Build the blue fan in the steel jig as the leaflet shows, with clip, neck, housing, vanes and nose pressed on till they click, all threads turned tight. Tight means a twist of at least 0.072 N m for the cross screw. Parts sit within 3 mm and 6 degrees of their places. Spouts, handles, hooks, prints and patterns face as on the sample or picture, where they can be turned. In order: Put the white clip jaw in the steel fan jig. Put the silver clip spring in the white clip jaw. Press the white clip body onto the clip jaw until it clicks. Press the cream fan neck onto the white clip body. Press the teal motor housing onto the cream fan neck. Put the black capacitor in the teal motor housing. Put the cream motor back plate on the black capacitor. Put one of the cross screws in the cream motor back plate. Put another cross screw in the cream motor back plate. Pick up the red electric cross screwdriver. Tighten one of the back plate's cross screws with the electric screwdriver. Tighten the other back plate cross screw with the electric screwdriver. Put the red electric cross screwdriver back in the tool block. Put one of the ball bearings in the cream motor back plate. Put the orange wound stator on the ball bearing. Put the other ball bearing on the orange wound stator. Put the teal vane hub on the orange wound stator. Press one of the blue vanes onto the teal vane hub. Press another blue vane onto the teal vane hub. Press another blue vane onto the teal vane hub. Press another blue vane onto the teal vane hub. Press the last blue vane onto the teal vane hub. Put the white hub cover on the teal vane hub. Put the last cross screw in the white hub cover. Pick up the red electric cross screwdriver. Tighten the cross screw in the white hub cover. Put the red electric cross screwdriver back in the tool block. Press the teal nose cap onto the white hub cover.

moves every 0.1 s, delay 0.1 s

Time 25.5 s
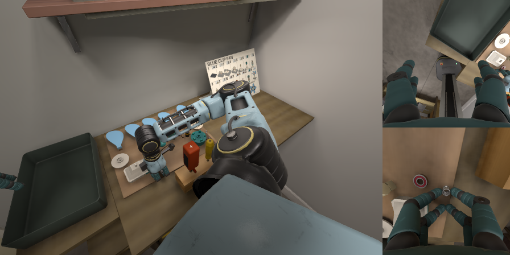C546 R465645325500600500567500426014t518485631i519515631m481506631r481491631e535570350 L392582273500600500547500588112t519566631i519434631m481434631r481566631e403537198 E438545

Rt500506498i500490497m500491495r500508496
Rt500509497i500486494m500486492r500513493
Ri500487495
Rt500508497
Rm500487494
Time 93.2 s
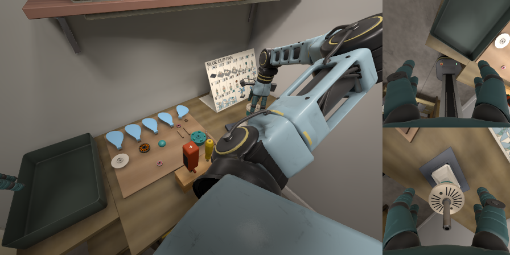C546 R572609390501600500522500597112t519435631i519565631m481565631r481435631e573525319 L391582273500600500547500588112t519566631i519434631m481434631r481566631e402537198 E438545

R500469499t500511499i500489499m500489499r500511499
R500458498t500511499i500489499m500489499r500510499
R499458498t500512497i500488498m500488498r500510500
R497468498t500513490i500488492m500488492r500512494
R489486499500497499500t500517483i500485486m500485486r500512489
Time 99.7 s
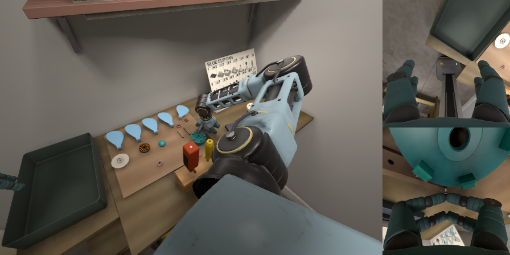C546 R522647392518594529416500554000t519492609i519508609m481507608r481494608e561549340 L392582273500600500547500588112t519566631i519434631m481434631r481566631e402537198 E438545

R504484499
R513474498500504500500
R522465497500509500500i500498498
R531457496500517500500
R536452496500522500500
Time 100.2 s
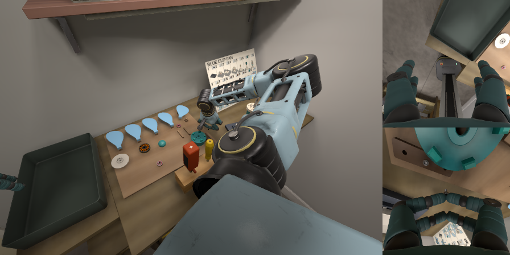C546 R525639392520594528418500557000t519492609i519508609m481507608r481494608e565546336 L392582273500600500547500588112t519566631i519434631m481434631r481566631e402537198 E438545

R539449496500526500500i500497498
R540448496500527500500
R540447496500527499500
R540447496500527499500
R541447496500527499500e510492483
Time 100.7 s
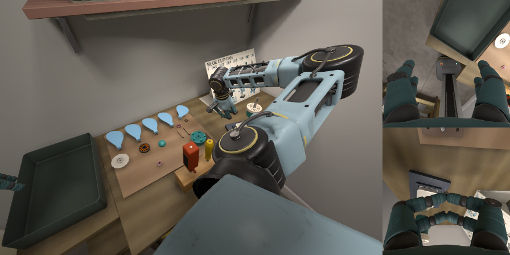C546 R542618391528594520444499583000t519492609i519508609m481507608r481494608e573538326 L392582273500600500547500588112t519566631i519434631m481434631r481566631e402537198 E438545

R541448496499527500500
R541448496499527500500
R541449496500527500500
R539455496500525499500
R537465496500523499500
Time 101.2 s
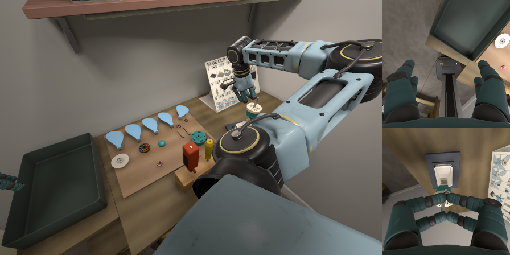C546 R561593389533594506484500599000t519492609i519508609m481507608r481494608e577533317 L391582273500600500547500588112t519566631i519434631m481434631r481566631e402537198 E438545

R532485497500519499500
R525506497500517499500
R516528498500517499500
R509541499500517499500
R503540499500513500500
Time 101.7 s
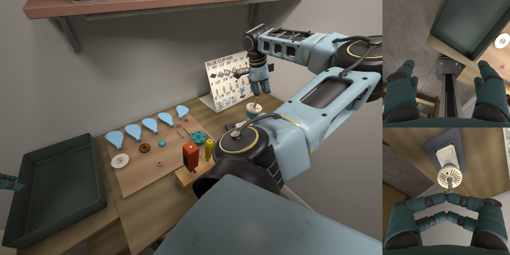C546 R572593388534594495513500599000t519492609i519508609m481507608r481494608e577534319 L391582273500600500547500588112t519566631i519434631m481434631r481566631e402537198 E438545

R501531499500508500500
R500517498
hold
R500501498
hold
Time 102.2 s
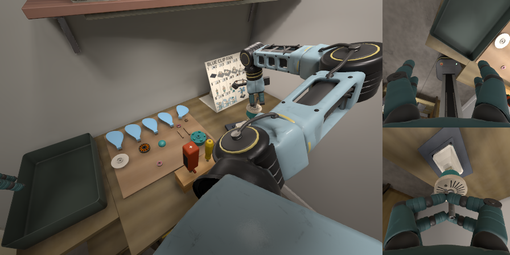C546 R573604388534594492523501597000t519492609i519508609m481507608r481494608e576536320 L391582273500600500547500588112t519566631i519434631m481434631r481566631e402537198 E438545

hold
R501500499501500500500
R501502499502500502500
R501504498504500505500
R500505497505500507500
R500504498505500506500
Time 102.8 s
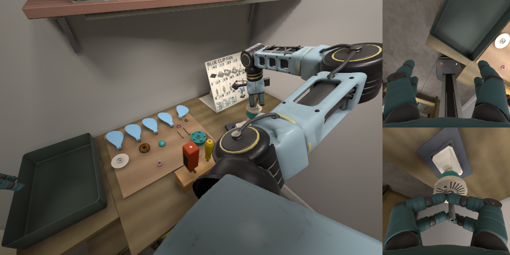C546 R573605388532595494522499597000t519492609i519508609m481507608r481494608e577536319 L391582273500600500547500588112t519566631i519434631m481434631r481566631e402537198 E438545

R500504498
R501503499
R501503499
R500502499
R500502498
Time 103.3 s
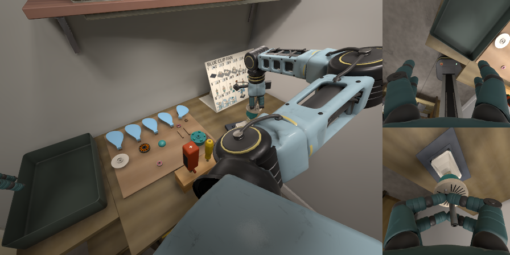C546 R573607388527596498522496597000t519492609i519508609m481507608r481494608e579536317 L391582273500600500547500588112t519566631i519434631m481434631r481566631e402537198 E438545

R500502498
R501502498
R501502499
hold
R500499499
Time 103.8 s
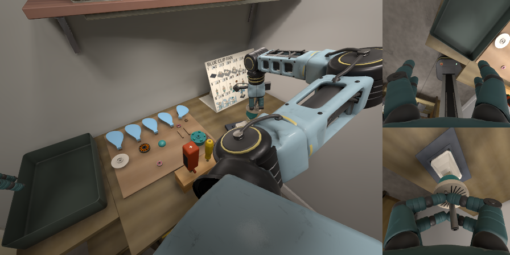C546 R573608388527596498523496597000t519492609i519508609m481507608r481494608e579537317 L391582273500600500547500588112t519566631i519434631m481434631r481566631e402537198 E438545

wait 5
Ri500498498r500501499
Rt500501500i500499500m500499500r500501500
Rt500499500i500501500m500501500r500499500
Rt500497500i500503500m500503500r500497500
Rt500495500i500505500m500505500r500494500
Rt500495500i500506500m500506500r500494500
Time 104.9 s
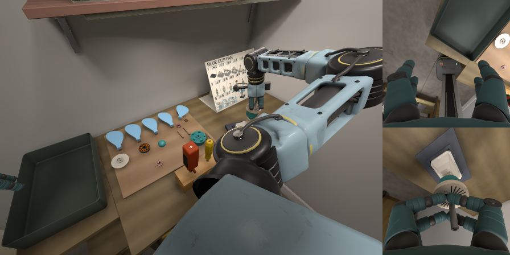C546 R572608388527596498522496597001t519492609i519509609m481508609r481493609e578537317 L391582273500600500547500588112t519566631i519434631m481434631r481566631e402537198 E438545

Rt500496500i500504500r500495500
hold
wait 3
R501498498
R501497498
R501492499
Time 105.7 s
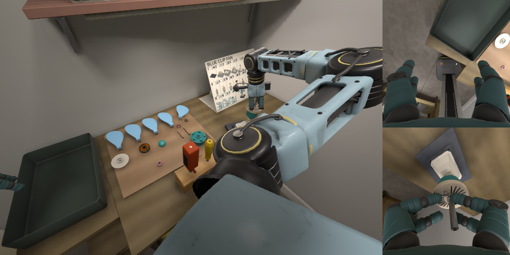C546 R573608388527596498523496597012t519486609i519514609m481514609r481486609e579536317 L391582273500600500547500588112t519566631i519434631m481434631r481566631e402537198 E438545

R500487499
R500487499
hold
hold
hold
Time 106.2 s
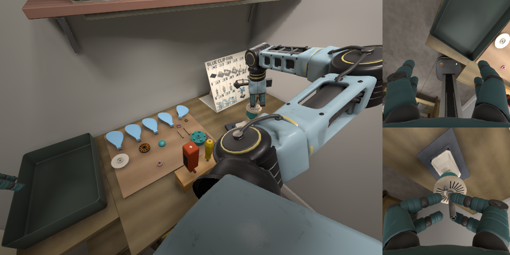C546 R572604388527596498523496597012t519486609i519514609m481514609r481486609e579536317 L391582273500600500547500588112t519566631i519434631m481434631r481566631e402537198 E438545

R500490498500501500500
R499481497500502500500
R494472494500505499500
R488472491500509499500
R479485486499512499500
